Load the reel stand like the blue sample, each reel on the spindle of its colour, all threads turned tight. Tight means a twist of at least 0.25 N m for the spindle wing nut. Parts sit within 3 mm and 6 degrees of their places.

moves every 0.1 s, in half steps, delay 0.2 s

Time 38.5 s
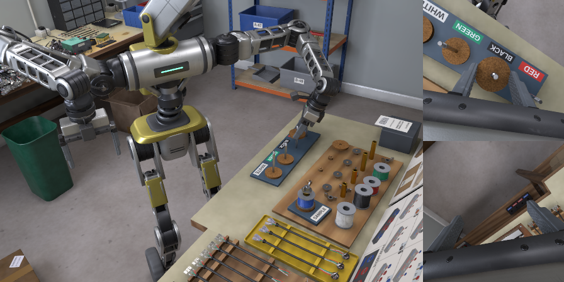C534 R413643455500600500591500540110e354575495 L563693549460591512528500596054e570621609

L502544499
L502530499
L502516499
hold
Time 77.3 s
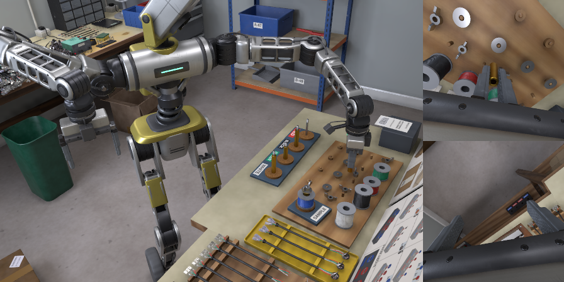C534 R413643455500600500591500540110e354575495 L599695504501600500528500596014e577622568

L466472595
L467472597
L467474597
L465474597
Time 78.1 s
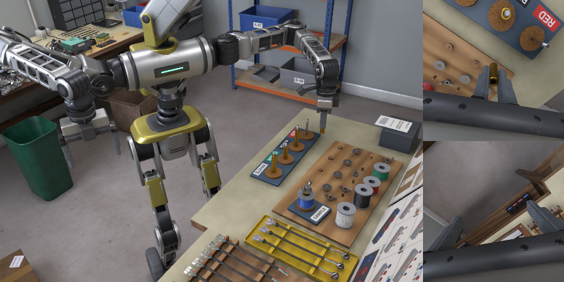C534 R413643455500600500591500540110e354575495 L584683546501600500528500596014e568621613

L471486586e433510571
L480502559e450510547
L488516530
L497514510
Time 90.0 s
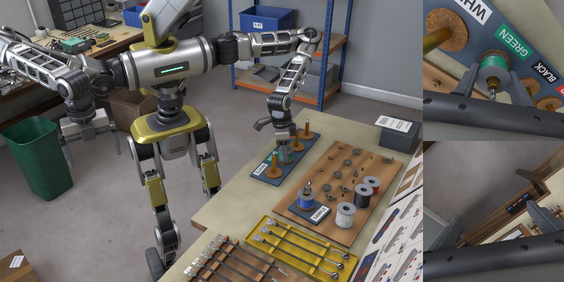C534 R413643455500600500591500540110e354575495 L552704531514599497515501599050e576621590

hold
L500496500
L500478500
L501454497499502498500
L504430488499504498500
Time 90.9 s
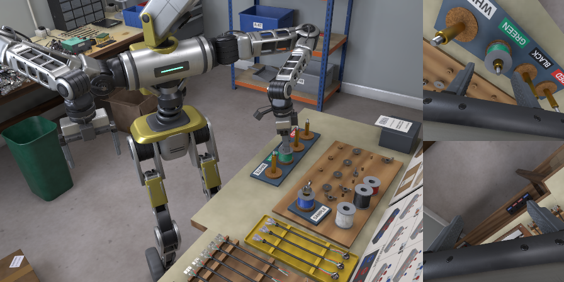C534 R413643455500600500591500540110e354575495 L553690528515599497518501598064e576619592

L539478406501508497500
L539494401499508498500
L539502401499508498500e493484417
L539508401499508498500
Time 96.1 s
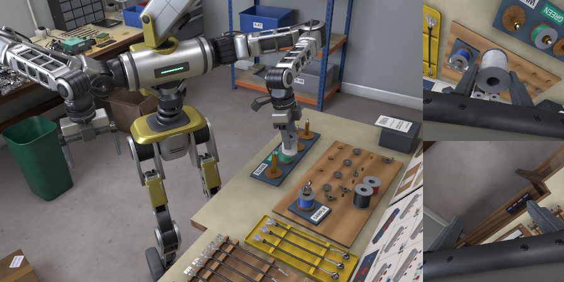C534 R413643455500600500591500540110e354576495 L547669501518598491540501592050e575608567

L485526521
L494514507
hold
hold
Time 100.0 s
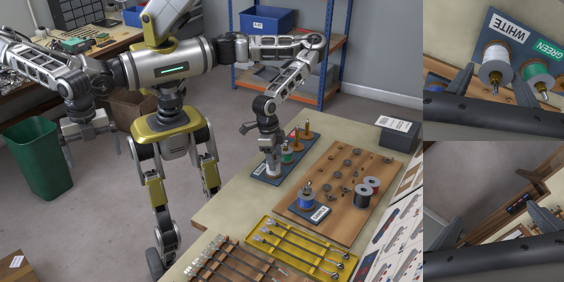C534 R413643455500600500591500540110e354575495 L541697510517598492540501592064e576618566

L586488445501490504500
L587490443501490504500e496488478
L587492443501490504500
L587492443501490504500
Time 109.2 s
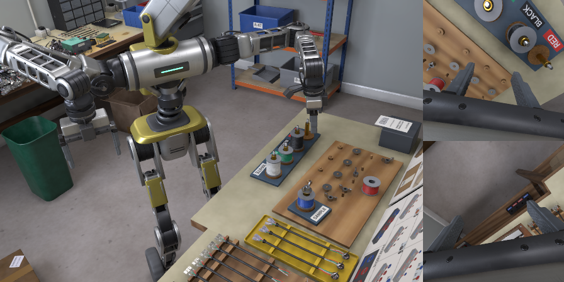C534 R413643455500600500591500540110e354575495 L577678533508600498515501599064e570622609

L561518420e518476414
L562524422e512476416
L560528423
L558534424
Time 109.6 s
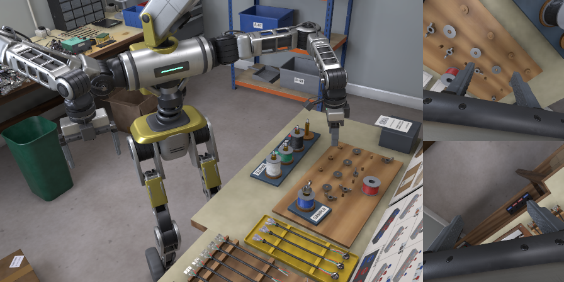C534 R413643455500600500591500541110e354575495 L590680516508600499515500599064e576616590

L559538426
L559540426
L554542430
L551542437
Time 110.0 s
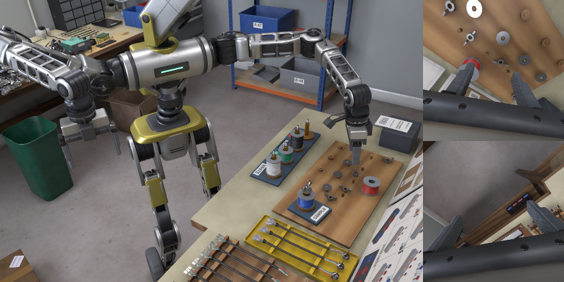C534 R413643455500600500591500540110e354575495 L603687499508600499515500599064e577615569

L540536454
L525528471
L514516486
hold
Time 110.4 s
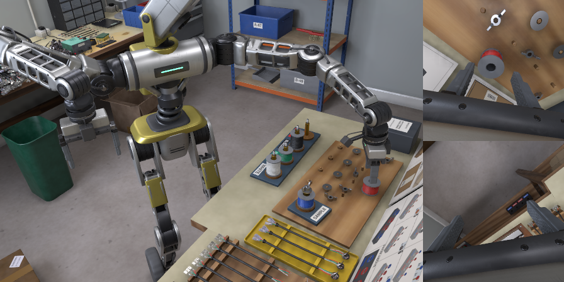C534 R413643455500600500591500540110e354575495 L611695487508600498515500599064e572622549

hold
hold
hold
L501514502
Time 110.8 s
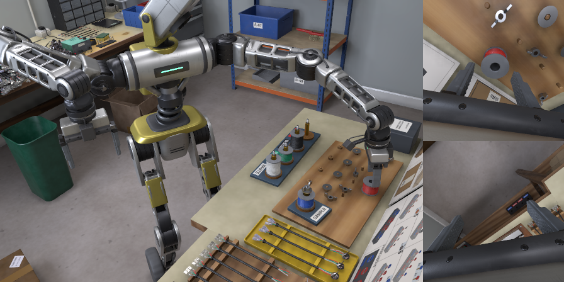C534 R413643455500600500591500540110e354575495 L613697486509600498515500599064e570624545

L500528504
L500536504
L500536500
L499532498
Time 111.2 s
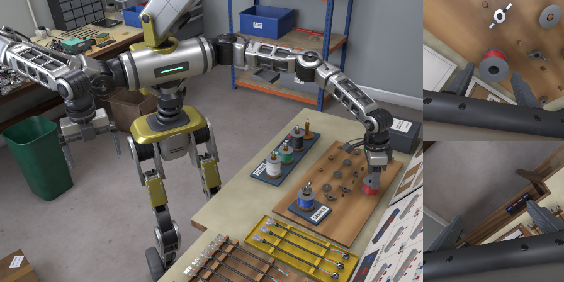C534 R413643455500600500591500540110e354575495 L613701486509600498515500599064e570625545

L500522500
L501510502
hold
hold
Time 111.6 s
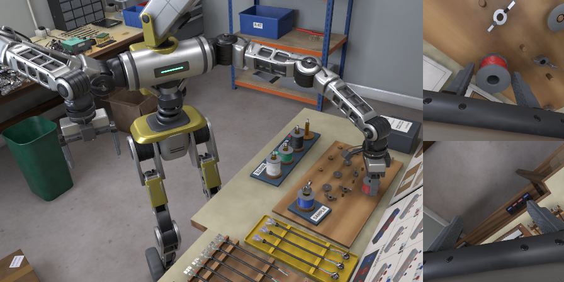C534 R413643455500600500591500540110e354575495 L613706486509600498515500599064e568629543

L500500500503500501460
L500500500503500501460
L500502500500500500460
L501502502500500500490
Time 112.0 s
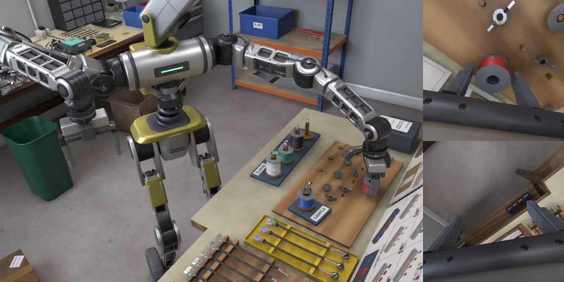C534 R413643455500600500591500540110e354575495 L613706486509600499515500599052e568630543

L501502502500500500490
L500502500500500500490
L499492503
L495476510
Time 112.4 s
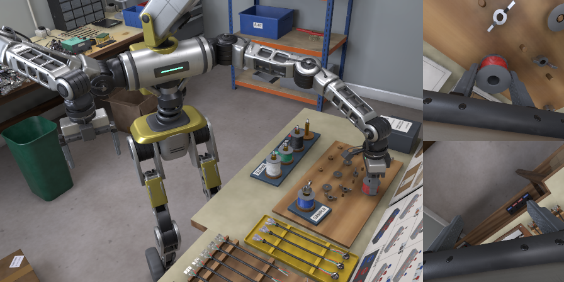C534 R413643455500600500591500540110e354575495 L613706486509600499515500599051e568630542

L488460530
L477456556
L467458575e536452608
L462462585e524462611
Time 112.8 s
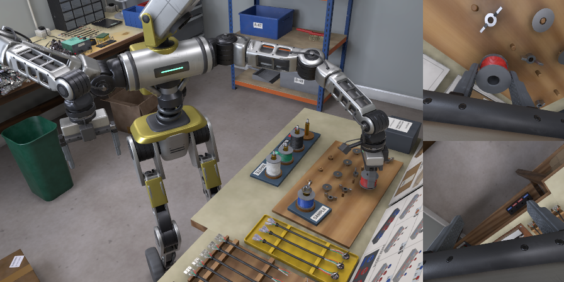C534 R413643455500600500591500540110e354575495 L611701491509600499515500599051e571625549

L461466588e513476611
L460468591
L461468592
L461470592
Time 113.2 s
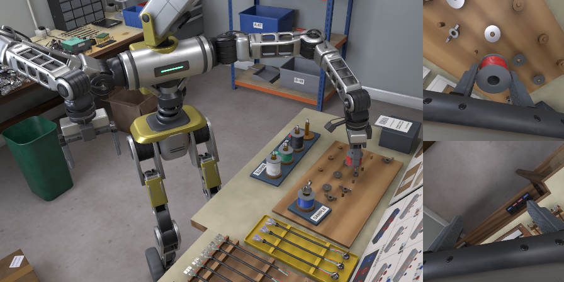C534 R413643455500600500591500540110e354575494 L603693509509600498515500599051e577617573

L461472592
L461472592
L461474592500500500500
L461476592e453532595
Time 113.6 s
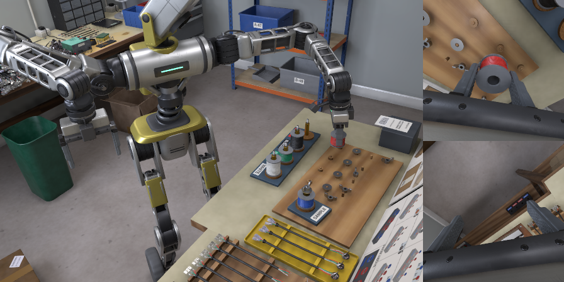C534 R413643455500600500591500540110e354575495 L594687529509600498515500599051e575619597

L461478594e446538592
L461482592
L461486592
L463492592e425526576
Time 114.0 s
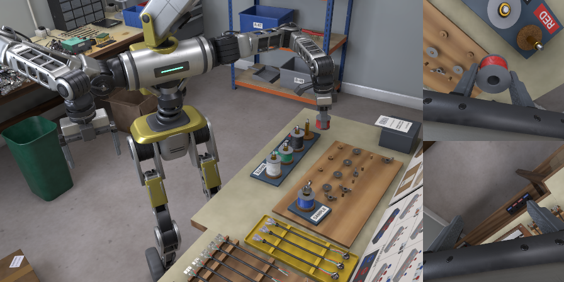C534 R413643455500600500591500540110e354575495 L585682549509600498515501599051e565625618

L471502574e433520560
L482518543e459510533
L494524517
L498514505
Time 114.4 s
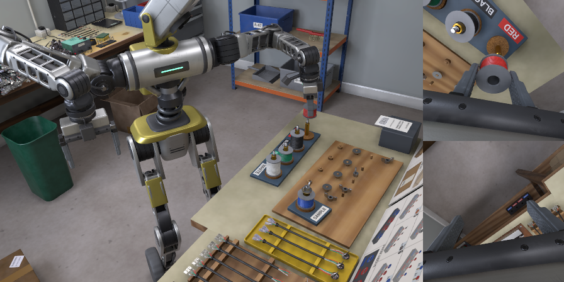C534 R413643455500600500591500540110e354575495 L579681565509600498515501599051e549631634

hold
hold
hold
L501504497
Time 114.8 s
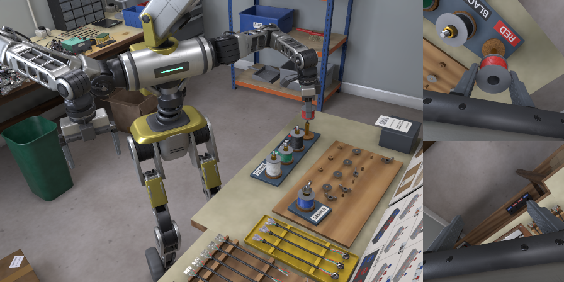C534 R413643455500600500591500540110e354575495 L577684568509600498515500599051e547631636

L500512496
L499518498
L500520500
L500518500
L500514500
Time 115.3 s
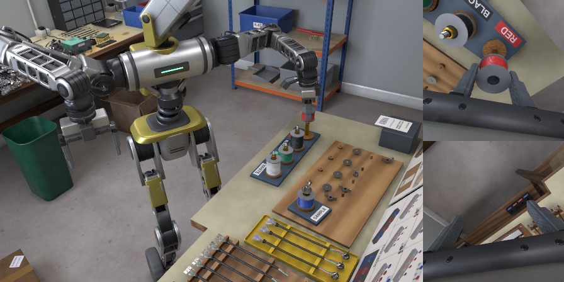C534 R413643455500600500591500540110e354575495 L578686567509600498515500599051e548630636

L500510500
L500508500
L500508500
L500508500e499508498
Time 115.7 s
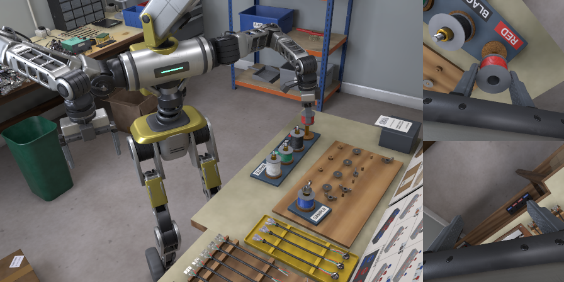C534 R413643455500600500591500540110e354575495 L578690567509600498515500599051e548630636

hold
hold
L500500500
hold
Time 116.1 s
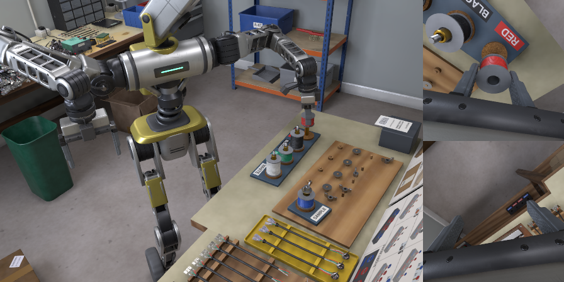C534 R413643455500600500591500540110e354575495 L578691567509600498515500599051e548631636

L500502500
L500516500
L500532500
L500544500
L500546500e506504493
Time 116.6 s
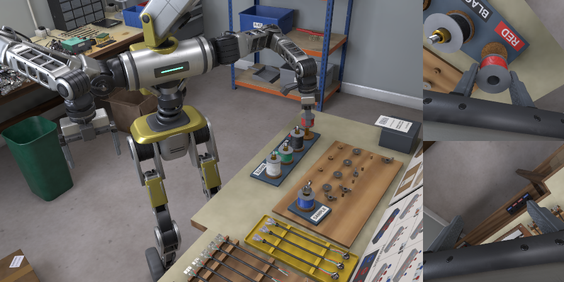C534 R413643455500600500591500540110e354575495 L578693567509600499515500599051e548631635

L500538500
L499526498
L500512500
L500502500
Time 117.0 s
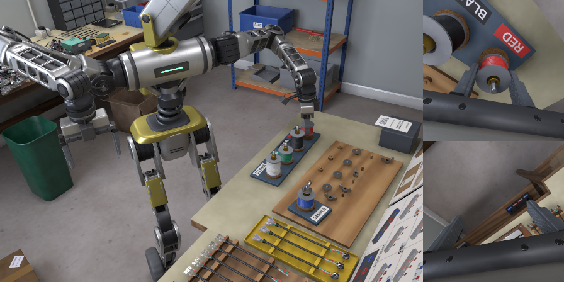C534 R413643455500600500591500540110e354575495 L578702567509600498515500599051e549631634

hold
hold
L500500500500502500513
hold
L500500500500500500500
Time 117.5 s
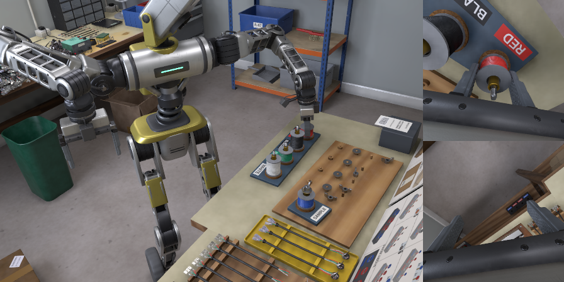C534 R413643455500600500591500540110e354575495 L578704567509600498515500599051e550631634

hold
L500488500
L500468500
L507446495501502502500e498502501
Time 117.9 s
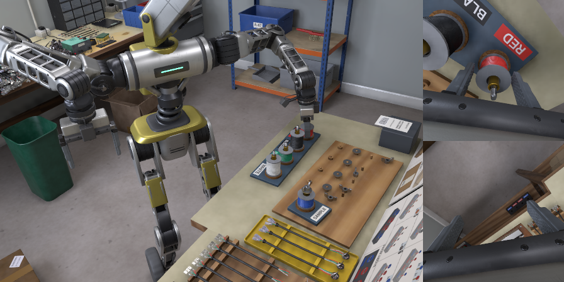C534 R413643455500600500591500540110e354575495 L578704567509600498515500599064e550631634

L519426484501504504500e512502491
L539432468501506504500e534496472
L562462450501506504500e557488448
L577494438501506504500
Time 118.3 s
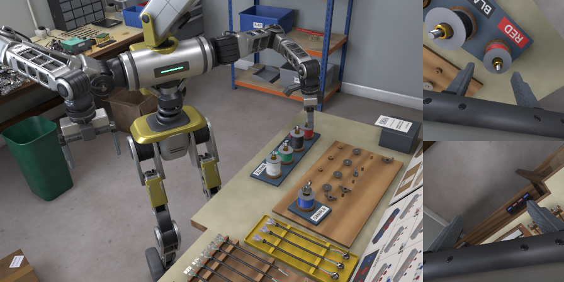C534 R413643455500600500591500540110e354575495 L581691565508600498517500598064e550631634

L581516437501506504500
L579530437500506504500
L577538438500506504500
L574542441501506504500
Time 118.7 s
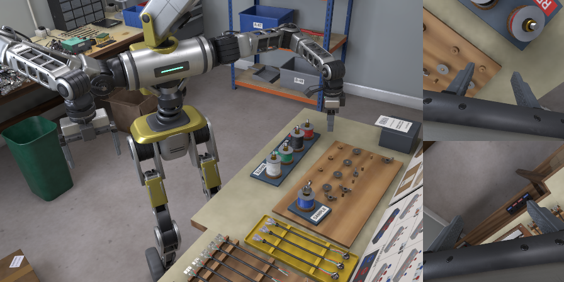C534 R413643455500600500591500540110e354575495 L597690552504600499522500598064e564626620

L569542445501506502500
L558540456501506502500
L540536470
L521526483500502500500
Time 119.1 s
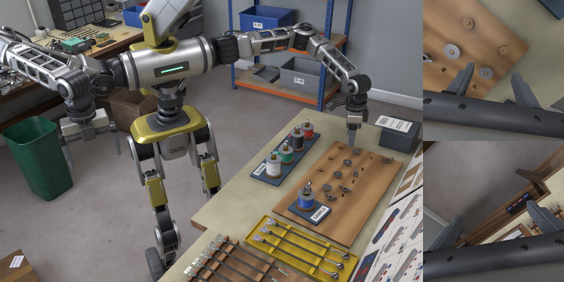C534 R413643455500600500591500540110e354575495 L612699539501600500526500596064e574620599

L509512495
hold
hold
hold
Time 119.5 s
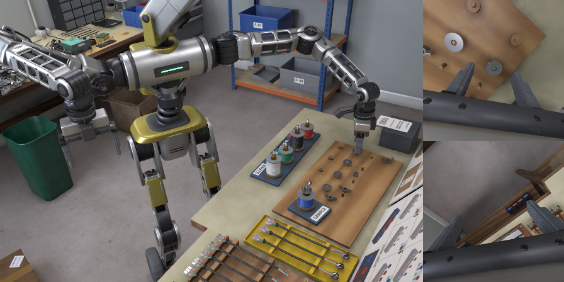C534 R413643455500600500591500540110e354575495 L616703536500600500528500596064e576619589

hold
L501514502500500500478
L501528502
L501528502
L500522500
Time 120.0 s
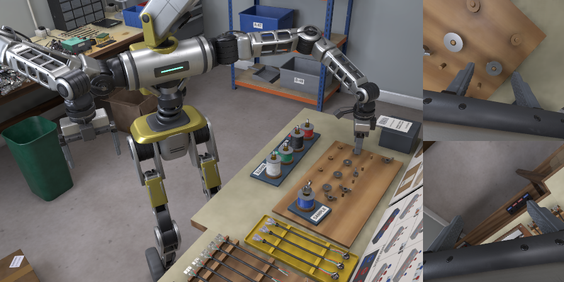C534 R413643455500600500591500540110e354575495 L616704536500600500528500596056e576620589

hold
hold
hold
L500500500500500500460
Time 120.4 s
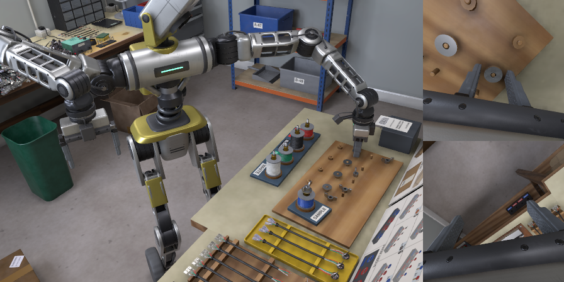C534 R413643455500600500591500540110e354575495 L616709536500600500528500596042e577621587

L500500500500500500460
L500500500500500500463
hold
hold
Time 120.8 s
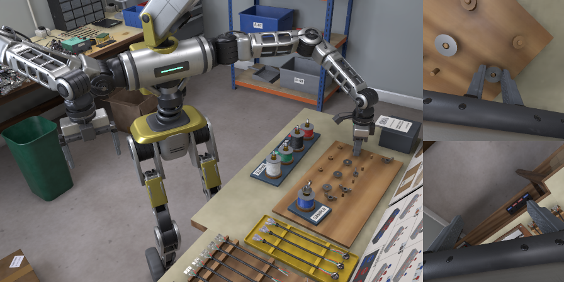C534 R413643455500600500591500540110e354575495 L616709536500600500528500596027e577621587

hold
L500494500
L500484500
L490472508
L471466524
L451462538
L434458551
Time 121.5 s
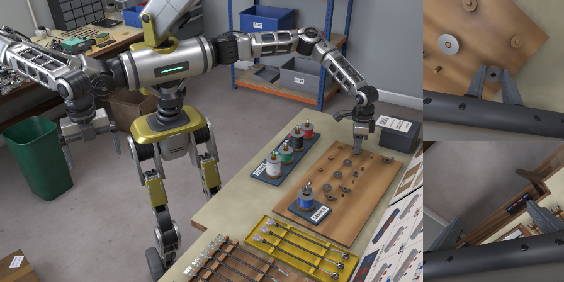C534 R413643455500600500591500540110e354575495 L616706537500600500528500596027e576620589

L426458559
L423460562
L423464562
L423466562e443524580
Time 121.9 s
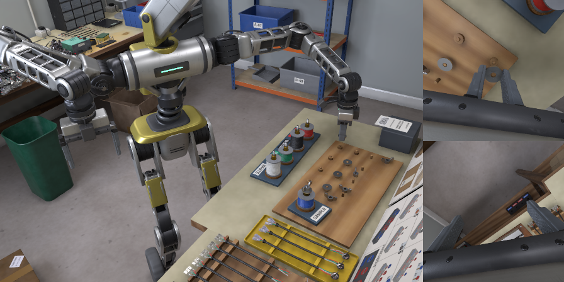C534 R413643455500600500591500540110e354575495 L603697548501600500528500596027e570622609

L422468560e440524573
L424472557e439516564
L439486547e449508550
L464506529e470502527
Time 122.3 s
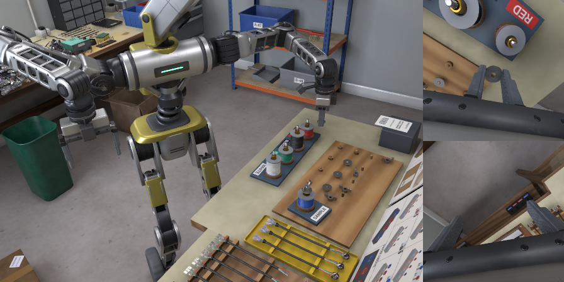C534 R413643455500600500591500540110e354575495 L586689561501600499528500596027e558627627

L485516512e487500511
L495510504e495502504
hold
hold
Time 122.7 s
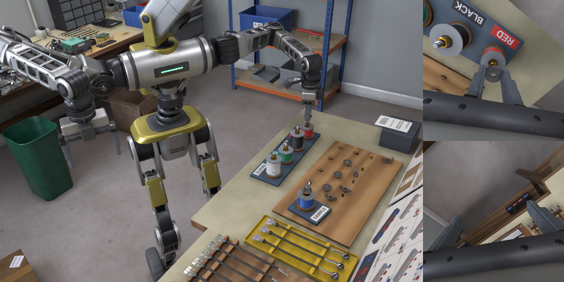C534 R413643455500600500591500540110e354575495 L577689568500600500528500596027e550628634

L500502500
L500504500
L502506499
L502510499
